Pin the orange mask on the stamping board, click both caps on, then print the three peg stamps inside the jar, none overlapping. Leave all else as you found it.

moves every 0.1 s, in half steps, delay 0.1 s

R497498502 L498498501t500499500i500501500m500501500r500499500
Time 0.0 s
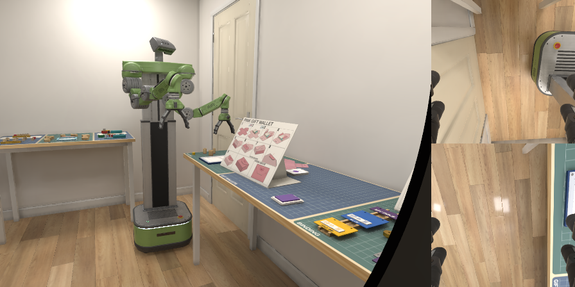C509 R443535621500600500595500532126t518426647i518574647m482574647r482426647e397490680 L519562768500600500405500468126t518574647i518426647m482426647r482574647e447527768

R485498510 L504500495500510500500t500494500i500506500m500506500r500494500
R467500522500502500500 L516500484499524498500t500488500i500512500m500512500r500488500
R442500510500508500500 L523500480497534499500t500489500i500511500m500511500r500489500
R420498481500516500500 L524502479497536499500t500491500i500511500m500511500r500489500
R407498461500520500500 L523502477497536499500t500494500i500511500m500511500r500489500
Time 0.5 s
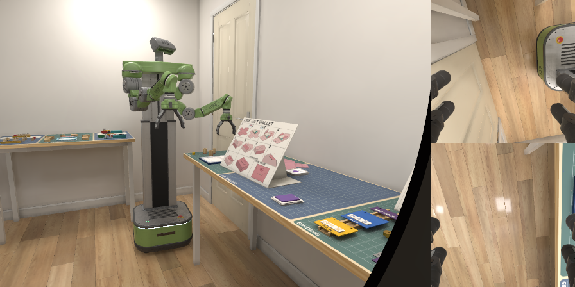C509 R435535623500600500596500528126t518426647i518574647m482574647r482426647e392493683 L523563765500600499401499487107t518562647i518438647m482438647r482562647e450527768

R402500455500522500500 L522502476499536498500t500495500i500511500m500511500r500489500
R402500457500522500500 L522502476499536498500t500495500i500511500m500511500r500489500
R401498463501522502500 L522502476497536499500t500493500i500511500m500511500r500489500
R397498468501522502500 L522502478497536499500t500492500i500511500m500511500r500489500
R396498474500522500500e452498489 L520502479497534499500t500492500i500512500m500512500r500488500
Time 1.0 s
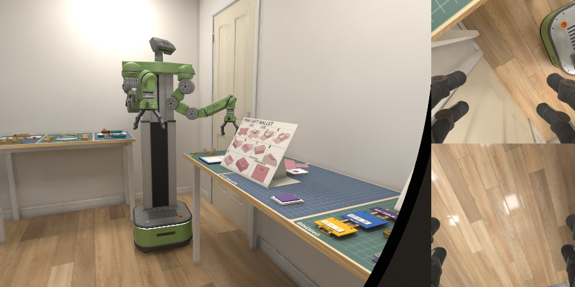C509 R408536611500600500600500507126t518426647i518574647m482574647r482426647e379494679 L530564758499600498402499521080t518552647i518455647m482455647r482545647e457526767

R395498476500522500500e452496493 L519502478497536499500t500491500i500512500m500512500r500488500e512500497
R396498481500522500500 L518500476497536499500t500491500i500512500m500512500r500488500e526504492
R395500486501522502500 L513502477497536499500t500492500i500512500m500512500r500488500
R394500489501522502500 L507502478497536499500t500489500i500506500m500506500r500494500
R392498493498522501500 L505500482498534501500t500488500i500505500m500505500r500495500
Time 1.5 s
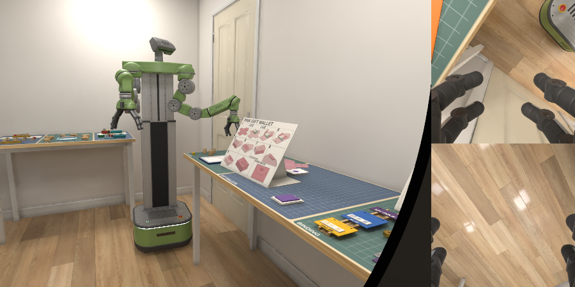C509 R380535605500600500599500486126t518426647i518574647m482574647r482426647e366495678 L534565751498600496415500553049t518538647i518473647m482473647r482527647e463526766

R392500500498522501500 L505500482498534501500t500488500
R392498505500522500500 L507502481498536501500t500494498i500512497m500512497r500488497
R395498508501524502500 L510504479498536501500t500498500i500501500m500501500r500499500
R395498512501524502500 L516502477498536501500t500499500i500498500m500498500r500502500
R396500517500522500500e456498513 L519502478498536501500
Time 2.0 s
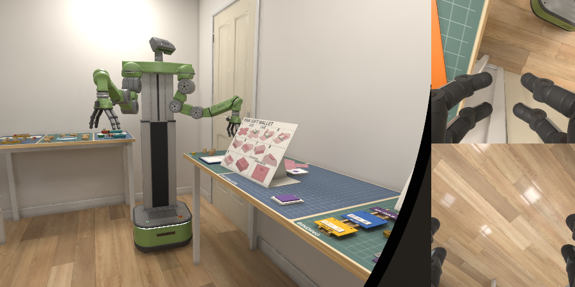C509 R351535605500600500594500465126t518426647i518574647m482574647r482426647e352496679 L537566745495600497438499578030t518526646i518480646m482480646r482520646e467524764

R397500523500522500500e457496515 L519502478498536501500e513496494
R396500528501524502500 L517502479498536501500t500499500e525500488
R397500533501524502500e477502506 L517502479498536501500e525496488
R401498535500524500500 L519502478498534501500
R401498540498524501500 L519502478498534501500
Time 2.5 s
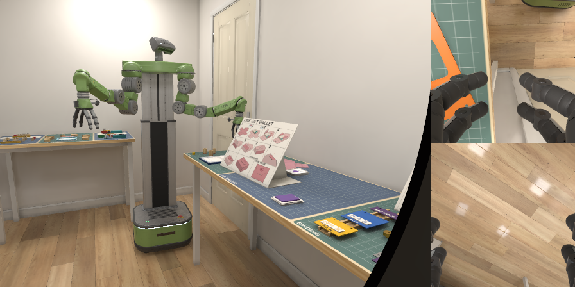C509 R322536612501600500584500445126t518426647i518574647m482574647r482426647e340496683 L542566739492600498468500595032t518524647i518476646m482476646r482524646e474522761

R403500546501522502500 L519504478498536501500
R405498549501522502500 L519502478500536500500
R409500554500524500500 L519502478500536500500
R411498557500524500500 L517502479498536501500
R414498562501524502500 L517502479498536501500
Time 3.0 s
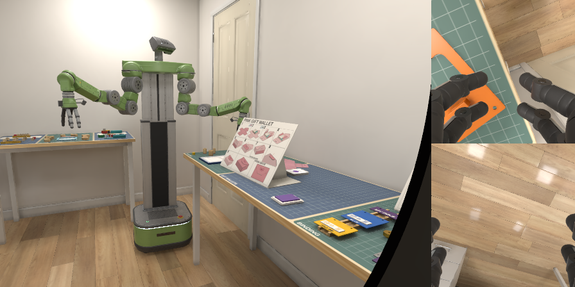C509 R296536625501600500569499428126t518426647i518574647m482574647r482426647e330497690 L547567732490600501502500600032t518524647i518476646m482476646r482524646e481519757

R416498566501524502500 L519502478500534500500
R420500571500526500500 L519502478500534500500
R425500572500524500500 L519502478498536501500
R431500570501522502500e475510527 L519502478500536500500
R441498566501520502500e486510512 L519502478501536502500e521480481
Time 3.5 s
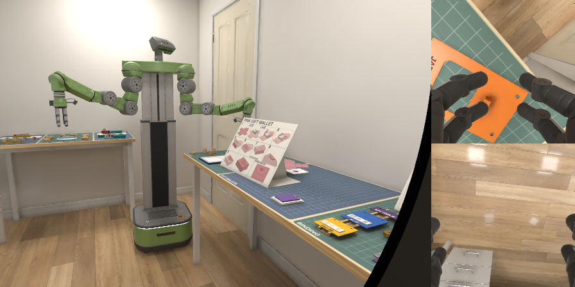C509 R274536643501600499551499414126t518426647i518574647m482574647r482426647e321498699 L552568726489599504535500594032t518524647i518476646m482476646r482524646e488516752

R450498558500518500500e480506521 L519502478501536502500e521482481
R460500548500516500500e485500517 L519502478500536500500e521488481
R471500539501512502500 L517504479500534500500e518492481
R481498525501506502500 L519502478500534500500e518492481
L519504478500536500500e520496479
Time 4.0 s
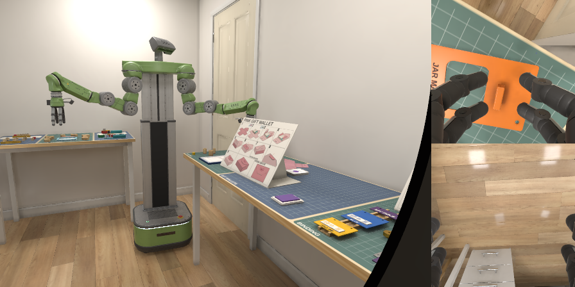C509 R263535657500600499538499408126t518426647i518574647m482574647r482426647e317500705 L558569719490599509564500576032t518524647i518476646m482476646r482524646e494512747

L513502484500526500500e514500486
Le506500494
L500498500500502500500
hold
hold
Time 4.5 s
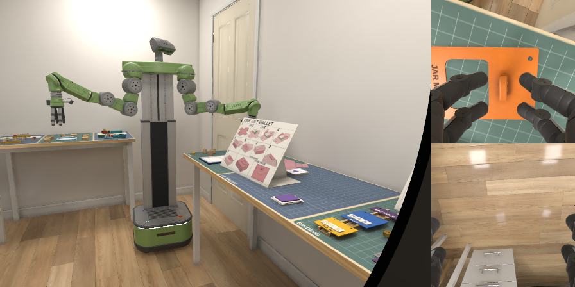C509 R263536657500600500538500407126t518426647i518574647m482574647r482426647e316500705 L560570716491599511576500565032t518524647i518476646m482476646r482524646e497511744

hold
L499498503
hold
hold
L498502504
L497520507t500495500i500505500m500505500r500495500
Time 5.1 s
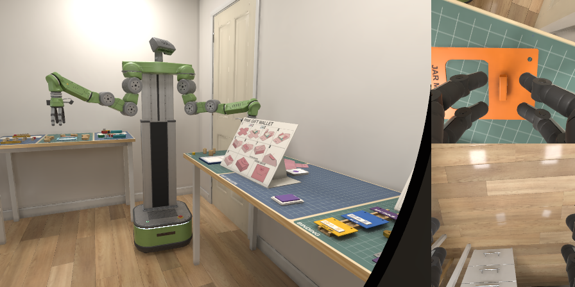C509 R263536657500600500538500407126t518426647i518574647m482574647r482426647e316500705 L560570717491599511575500566032t518524647i518476646m482476646r482524646e497511744

L497538507499498498500
L496546505t500495500i500505500m500505500r500495500
L496544505t500499500i500501500m500501500r500499500
L498536504t500493498i500510497m500510497r500490497
L498526501t500498500i500502500m500502500r500498500
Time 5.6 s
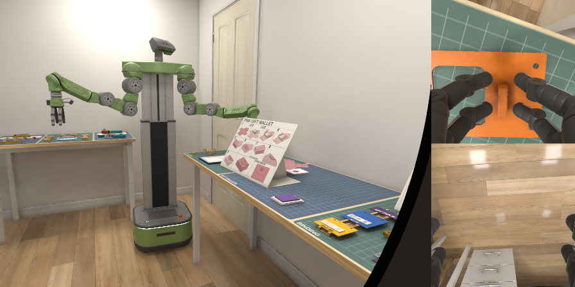C509 R263536657500600500538500407126t518426647i518574647m482574647r482426647e316500705 L559580718491599510575500566021t518518646i518481646m482481646r482519646e495517745

L498512501t500495499i500507498m500507498r500493498
Lt500490496i500515494m500515494r500485494
Lt500502501i500498501m500498501r500502501
Lm500495502r500505502
Lm500506501r500494501
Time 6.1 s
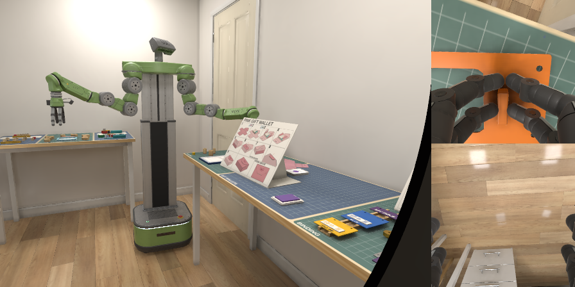C509 R263536657500600500538500407126t518426647i518574647m482574647r482426647e316500705 L559583718491599510575500566006t518512645i518490644m482487645r482513645e495519745

Lm500506501r500494501
Lm500506501r500494501
Lm500507500r500493500
L499502503m500509499r500491499
Lm500511497r500489497
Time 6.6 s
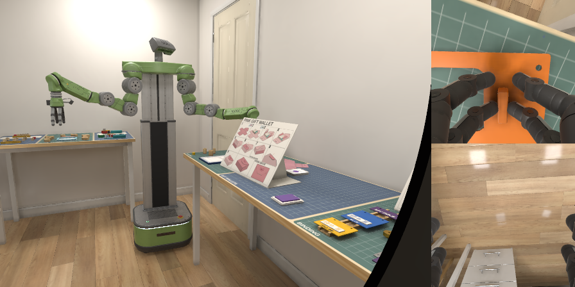C509 R262536657500600500538500407126t518426647i518574647m482574647r482426647e316500705 L559582718492599510575500566017t518517647i518484646m482488649r482512649e495519745

Lm500513495r500487495
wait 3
L499478503
L497452499
R499498503 L487432484
L474428469501504502500
L459446446501508502500
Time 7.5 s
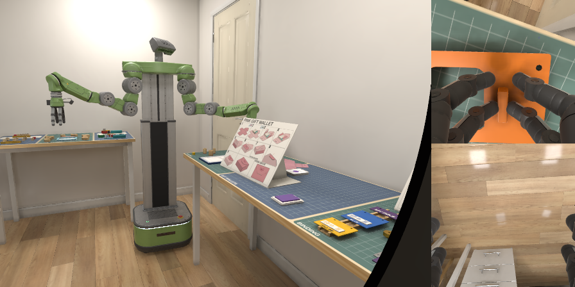C509 R263536657500600500538500407126t518426647i518574647m482574647r482426647e316500705 L558574716491599510575500566017t518517647i518484646m482488649r482511649e494515744

L447472427500510500500
L441492422500510500500
L438498419498510501500
L439498420498510501500
L440498422501510502500
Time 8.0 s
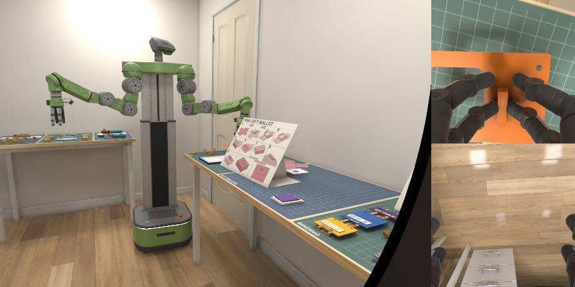C509 R263536657500600500538500407126t518426647i518574647m482574647r482426647e316500705 L544566697493599511580499559017t518517647i518484646m482488649r482511649e488512737

L439498420500510500500
L439500420498510501500
L442498421498510501500
L441498422498510501500
L439498420498508501500e483486453
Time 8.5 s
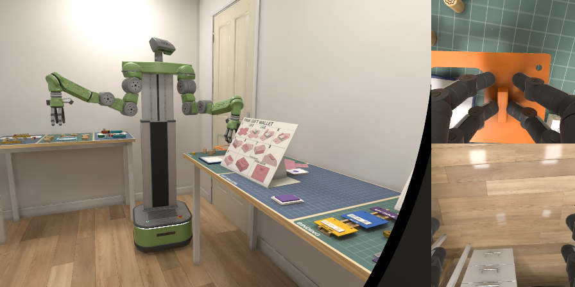C509 R262536657500600500538500407126t518426647i518574647m482574647r482426647e316500705 L527566675493599513586499551017t518517647i518484646m482488649r482511649e482512725

L440500422498508501500
L443498425498510501500
L449500431498510501500
L456502441497508499500
L464510454497506499500
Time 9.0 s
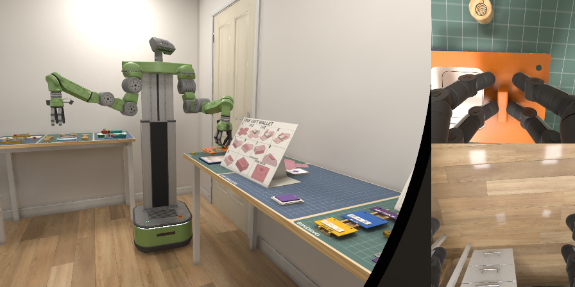C509 R262536657500600500538500407126t518426647i518574647m482574647r482426647e316500705 L512566653494599514590500544017t518517647i518484646m482488649r482511649e478508712

L481520475
L492526491
L500518500
L502506503
hold
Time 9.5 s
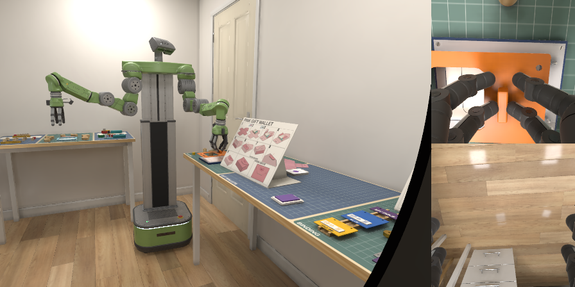C509 R262536657500600500538500407126t518426647i518574647m482574647r482426647e316500705 L506571646494599513591500541017t518517647i518484646m482488649r482511649e476510707

hold
L499498503
hold
L498498501500508500500
L497498495500522500500
L493498490500530500500
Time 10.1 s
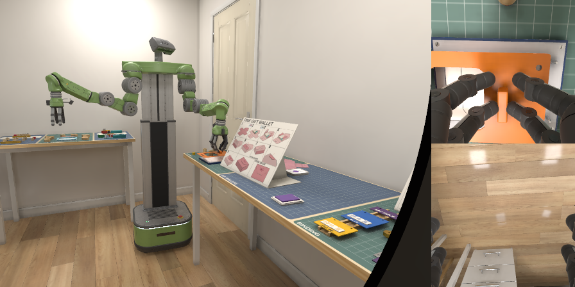C509 R262536657500600500538500407126t518426647i518574647m482574647r482426647e316500705 L506571646495599513592500539017t518517647i518484646m482488649r482511649e476510707

L491498489500532500500
L493498493500526500500
hold
hold
L502500503498500501500
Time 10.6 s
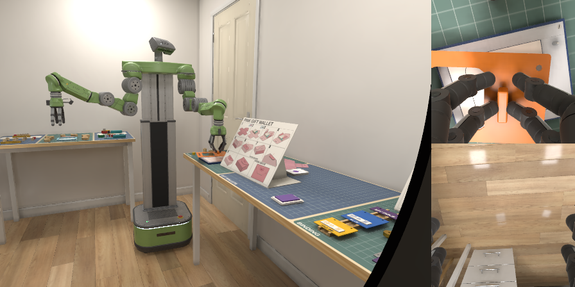C509 R262536657500600500538500407126t518426647i518574647m482574647r482426647e316500705 L504571643498599514599500517017t518517647i518484646m482488649r482511649e474508705

hold
hold
hold
L516500516500488500500
L531504528498474501500
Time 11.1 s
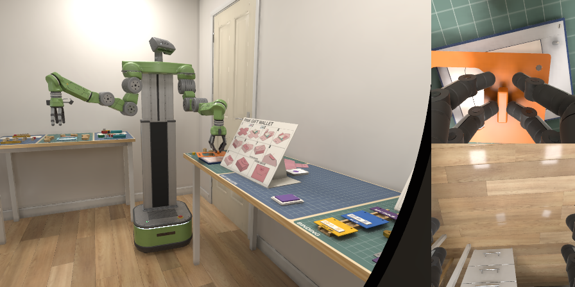C509 R262536657500600500538500407126t518426647i518574647m482574647r482426647e316500705 L504571643497599514599500517017t518517647i518484646m482488649r482511649e474508705

L537506533499470503500
L534506530499472503500
L523508520500480500500
L509512511500490500500
L503508505
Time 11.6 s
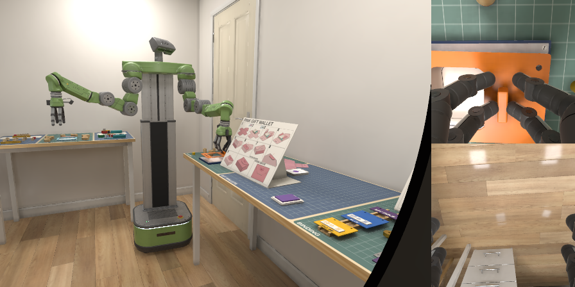C509 R263536657500600500538500407126t518426647i518574647m482574647r482426647e316500705 L512573649493599512592501539017t518517647i518484646m482488649r482511649e479511709

hold
hold
hold
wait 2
L499500503
L499504503
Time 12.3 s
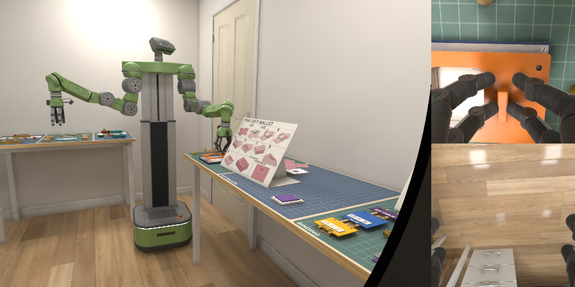C509 R262536657500600500538500407126t518426647i518574647m482574647r482426647e316500705 L513575650493599512591501540017t518517647i518484646m482488649r482511649e479512710

L501506502
L501506502
L502508503
L501512504
L501512504
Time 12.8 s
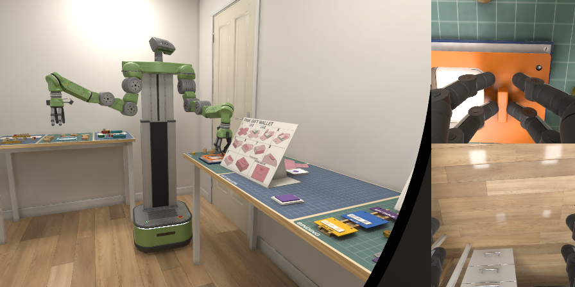C509 R262536657500600500538500407126t518426647i518574647m482574647r482426647e316500705 L513577650493599512591501540017t518517647i518484646m482488649r482511649e479513709

L501512502
hold
hold
L499500503
hold
Lm500492500r500508500
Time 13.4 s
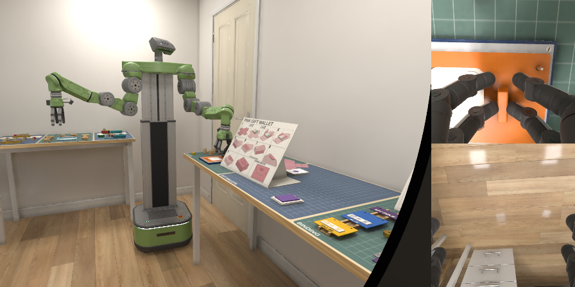C509 R262536657500600500538500407126t518426647i518574647m482574647r482426647e316500705 L513579650493599512591501540017t518517647i518484646m482488649r482511649e479514709

Lm500494499r500506499
Lm500494499r500506499
Lm500493499r500507499
Lm500493499r500507499
Lm500493499r500507499
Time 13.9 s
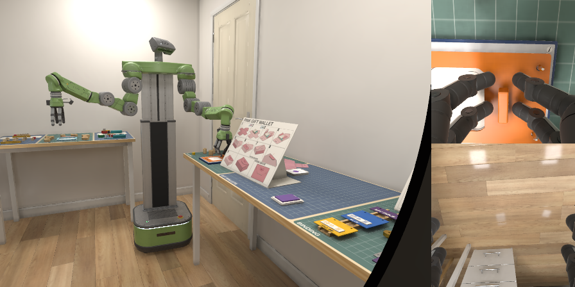C509 R262536657500600500538500407126t518426647i518574647m482574647r482426647e316500705 L512579650493599512591501540017t518517647i518484646m482480648r482520648e479514709

hold
Lm500497500r500503500
hold
Lm500499500r500501500
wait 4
L501498504
hold
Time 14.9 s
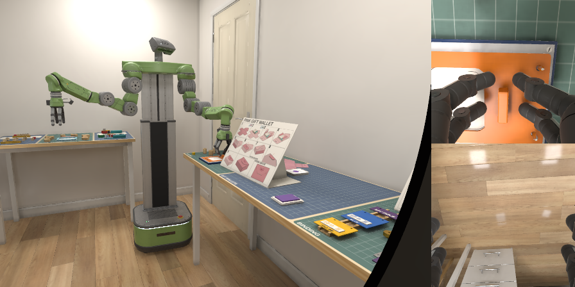C509 R262536657500600500538500407126t518426647i518574647m482574647r482426647e316500705 L513579650493599512591501540017t518517647i518484646m482474647r482526647e479514709

hold
hold
L501472502t500508500i500491501m500501500r500499500
L499446503t500509500i500490501m500500499r500500499
L494444509500510500500i500492500
L484458516500520500500m500499500r500501500
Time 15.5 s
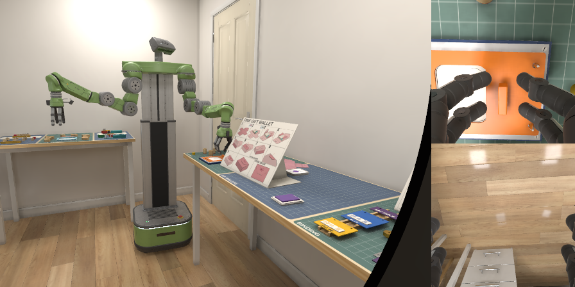C509 R262536657500600500538500407126t518426647i518574647m482574647r482426647e316500705 L513573650493599512591501540029t518523647i518478647m482475647r482525647e479512710

L476474518502530499500
L475490519502536499500
L473500521504536499500
L473500521509534499500
L475498519512534499500
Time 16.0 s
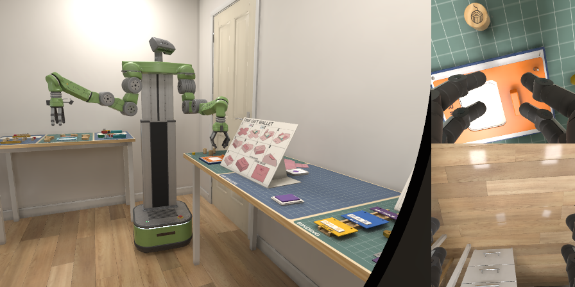C509 R262536657500600500538500407126t518426647i518574647m482574647r482426647e316500705 L507568654498599514599500514035t518526647i518474647m482473647r482526647e473510714

L475500519514534500500e482494495
L475500519514534500500e481500496
L475500519514534500500e478502500
L475500519513536498500e476506504
L473500521511536498500
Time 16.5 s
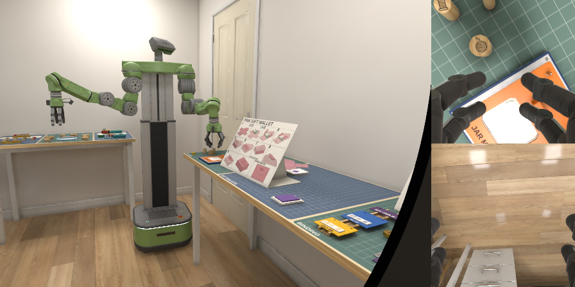C509 R262536657500600500538500407126t518426647i518574647m482574647r482426647e316500705 L500567659505596526598500481035t518526647i518474647m482473647r482526647e467510715

L473498521509536496500
L472500523509536496500
L472500523508536497500e473512521
L473500521508534497500
L473500521508534494500
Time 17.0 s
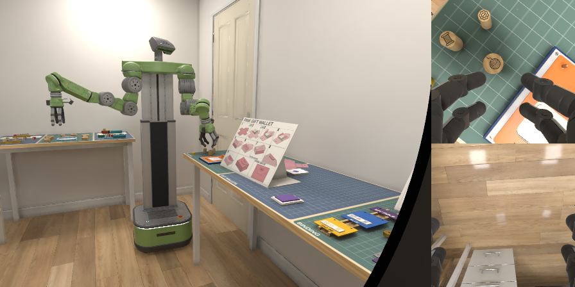C509 R262536657500600500538500407126t518426647i518574647m482574647r482426647e316500705 L492567664518594530586500449035t518526647i518474647m482473647r482526647e459511720

L471500522508536494500
L472500523507536496500
L472500523506536494500e475518534
L474500522506536494500
L474500522506536494500
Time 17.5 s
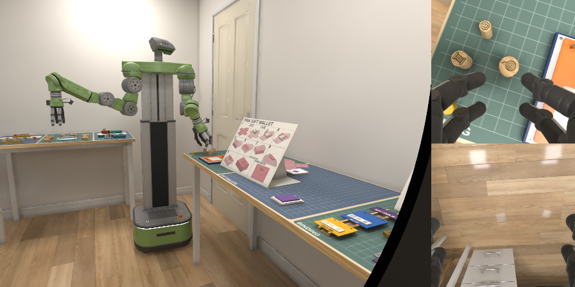C509 R262536657500600500538500407126t518426647i518574647m482574647r482426647e316500705 L485567670534590527564499423035t518526647i518474647m482473647r482526647e452514729

L473500521504536492500
L472502523504534492500
L472500523504534492500
L472500523504536492500
L472500523503536493500
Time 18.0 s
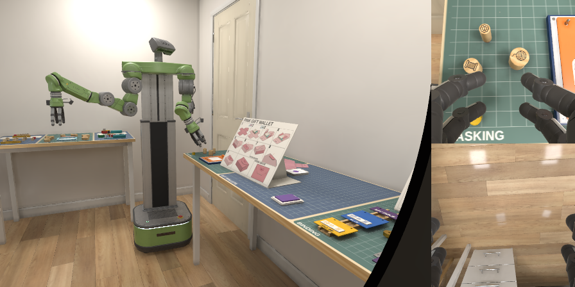C509 R262536657500600500538500407126t518426647i518574647m482574647r482426647e316500705 L477567675547586517534500406035t518526647i518474647m482473647r482526647e446518741

L474502522502534492500
L475500524502534492500
L477500523502532492500
L486500514499520496500
hold
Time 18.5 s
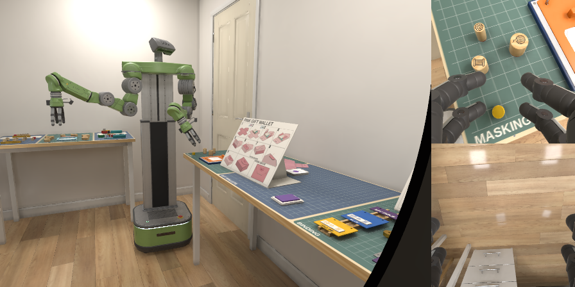C509 R262536657500600500538500407126t518426647i518574647m482574647r482426647e316500705 L470567680557582501501500400035t518526647i518474647m482473647r482526647e444525756

hold
hold
hold
Le499544488
hold
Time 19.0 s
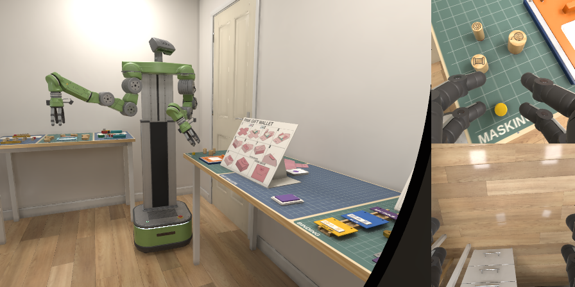C509 R262536657500600500538500407126t518426647i518574647m482574647r482426647e316500705 L469568680557582499498500400035t518526647i518474647m482473647r482526647e444525757

hold
L501522504
L499546506
L499552506
L499548506
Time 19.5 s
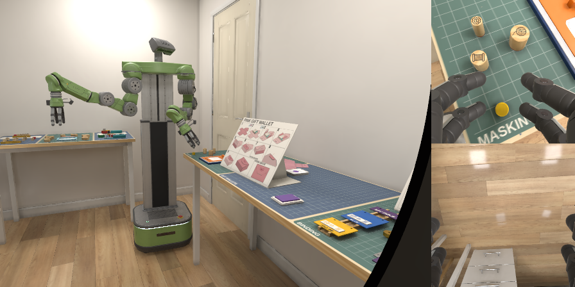C509 R262536657500600500538500407126t518426647i518574647m482574647r482426647e316500705 L469572681557582499499500400035t518526647i518474647m482473647r482526647e444527758

L499540503
L501528502
L501514502
hold
hold
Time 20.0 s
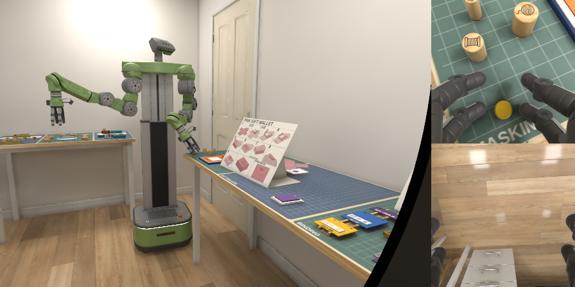C509 R262536657500600500538500407126t518426647i518574647m482574647r482426647e316500705 L469582681558582499499500400035t518526647i518474647m482473647r482526647e444532758

hold
Lt500494500i500505500m500506500r500494500
Lm500510500r500490500
Lt500494500i500505500m500505500r500495500
Lt500495500i500505500m500505500r500495500
Li500505500m500503500r500497500
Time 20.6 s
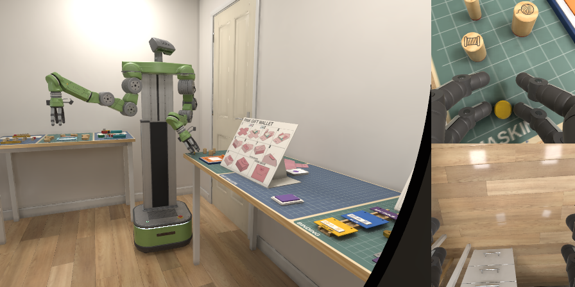C509 R262536657500600500538500407126t518426647i518574647m482574647r482426647e316500705 L469582681557582499498500400025t518520647i518479647m482481647r482519647e444532758

Lt500494498i500508498m500509498r500491498
Lt500499500i500502500m500502500r500498500
Lt500501500
L502486503
L502462503
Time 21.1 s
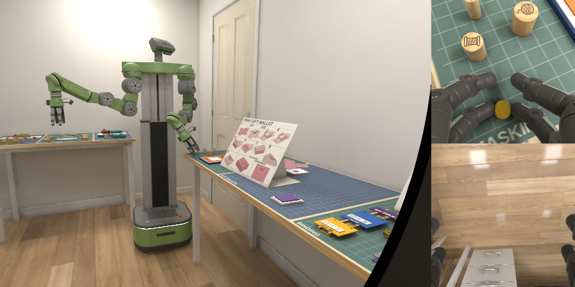C509 R262536657500600500538500407126t518426647i518574647m482574647r482426647e316500705 L469582681557582499498500400015t518515646i518484646m482483647r482517647e444532758

L513442494500502500500
L534434479502504499500
L558448464502506499500
L575474450500510500500
L583492444500512500500m500502499r500498499
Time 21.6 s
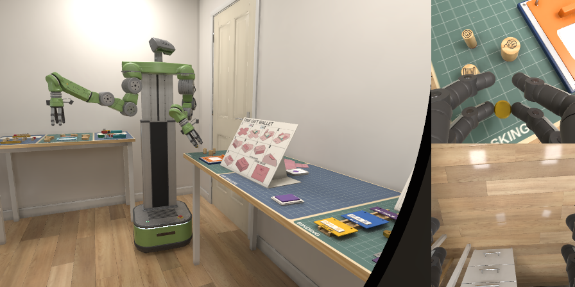C509 R262536657500600500538500407126t518426647i518574647m482574647r482426647e316500705 L476569676557582498496500400016t518516646i518484647m482483647r482517647e445527754

L586500442500512500500
L586500442497512499500
L585498443497512499500
L586498445497512499500
L588500444497512499500
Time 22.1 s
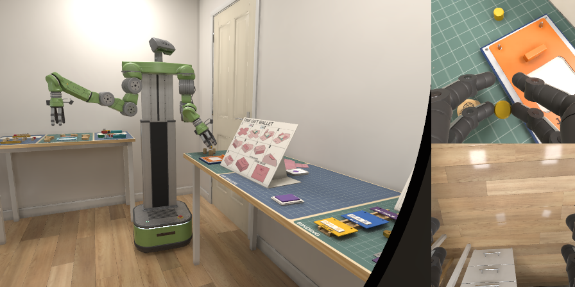C509 R262536657500600500538500407126t518426647i518574647m482574647r482426647e316500705 L499568660557582492485501401017t518516646i518484647m482483647r482517647e450527740

L585500443497512499500
L579500445497512499500r500498499
L571500452499510498500
L560502460500508500500m500502499
L543510471498508501500
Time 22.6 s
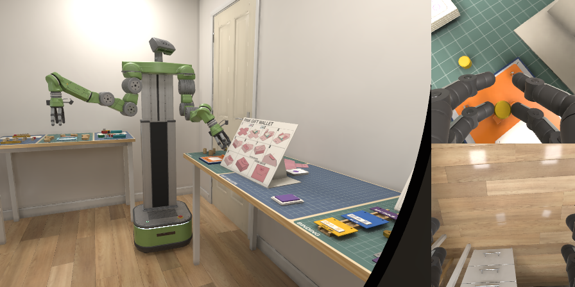C509 R262536657500600500538500407126t518426647i518574647m482574647r482426647e316500705 L521568645556582487476501403017t518516646i518484647m482483647r482517646e461524726

L526524485
L509524496497502499500r500497500
L503512501
Lm500503500
Lr500497499
